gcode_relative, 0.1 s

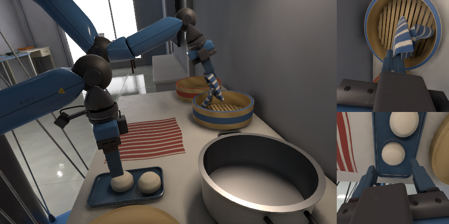R 356 -124 84, 0 0 -100, 32 -95 0, 68. L 672 232 186, 42 1 -91, -91 -2 -42, 3. Base. Camera 512 -518 390, -3 91 -42, 100 -1 -9

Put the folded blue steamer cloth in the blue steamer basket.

T2 G91 G1 X21.2 Y0.4 Z-7.7 A0.1 B-0.7 C0.1 S0.2
